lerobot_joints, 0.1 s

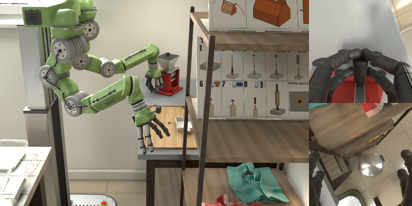R joints 29 -36 71 89 142 115 -130, 454 -402 137, 44 -24 -87, -45 -89 2, 126, tips 18 -74 147, 18 74 147, -18 74 147, -18 -74 147. L joints 31 -19 72 54 48 -130 -14, 446 411 42, 7 2 -100, -86 51 -5, 0, tips 19 8 143, 18 -6 142, -18 -16 146, -18 16 146. Torso joints 742. Base. Camera 438 -1691 869, 0 92 -40, 100 0 2
{"right_j1.pos": 29.0, "right_j2.pos": -36.5, "right_j3.pos": 71.2, "right_j4.pos": 89.0, "right_j5.pos": 142.1, "right_j6.pos": 114.9, "right_j7.pos": -130.5, "right_grip.pos": 100, "right_thumb_x.pos": 18.4, "right_thumb_y.pos": -73.9, "right_thumb_z.pos": 146.7, "right_index_x.pos": 18.4, "right_index_y.pos": 73.7, "right_index_z.pos": 146.7, "right_middle_x.pos": -18.4, "right_middle_y.pos": 73.7, "right_middle_z.pos": 146.7, "right_ring_x.pos": -18.4, "right_ring_y.pos": -73.7, "right_ring_z.pos": 146.7, "left_j1.pos": 30.9, "left_j2.pos": -19.0, "left_j3.pos": 72.1, "left_j4.pos": 54.4, "left_j5.pos": 48.1, "left_j6.pos": -129.9, "left_j7.pos": -14.5, "left_grip.pos": 0, "left_thumb_x.pos": 18.7, "left_thumb_y.pos": 7.6, "left_thumb_z.pos": 143.5, "left_index_x.pos": 18.4, "left_index_y.pos": -5.5, "left_index_z.pos": 142.5, "left_middle_x.pos": -18.4, "left_middle_y.pos": -16.2, "left_middle_z.pos": 146.0, "left_ring_x.pos": -18.4, "left_ring_y.pos": 15.9, "left_ring_z.pos": 146.4, "t1.pos": 742.1, "forward.pos": 0.0, "left.pos": 0.0, "turn_left.pos": 0.0}

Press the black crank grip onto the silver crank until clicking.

{"right_j1.pos": 29.2, "right_j2.pos": -36.6, "right_j3.pos": 71.2, "right_j4.pos": 89.1, "right_j5.pos": 142.3, "right_j6.pos": 114.9, "right_j7.pos": -130.6, "right_grip.pos": 100, "right_thumb_x.pos": 18.4, "right_thumb_y.pos": -73.8, "right_thumb_z.pos": 146.7, "right_index_x.pos": 18.4, "right_index_y.pos": 73.6, "right_index_z.pos": 146.7, "right_middle_x.pos": -18.4, "right_middle_y.pos": 73.6, "right_middle_z.pos": 146.7, "right_ring_x.pos": -18.4, "right_ring_y.pos": -73.6, "right_ring_z.pos": 146.7, "left_j1.pos": 30.5, "left_j2.pos": -20.9, "left_j3.pos": 73.0, "left_j4.pos": 55.5, "left_j5.pos": 48.3, "left_j6.pos": -130.2, "left_j7.pos": -13.8, "left_grip.pos": 0, "left_thumb_x.pos": 18.6, "left_thumb_y.pos": 5.6, "left_thumb_z.pos": 142.6, "left_index_x.pos": 18.4, "left_index_y.pos": -2.5, "left_index_z.pos": 141.3, "left_middle_x.pos": -18.4, "left_middle_y.pos": -2.1, "left_middle_z.pos": 140.9, "left_ring_x.pos": -18.4, "left_ring_y.pos": 1.0, "left_ring_z.pos": 140.4, "t1.pos": 742.1, "forward.pos": -0.1, "left.pos": -0.2, "turn_left.pos": 0.0}
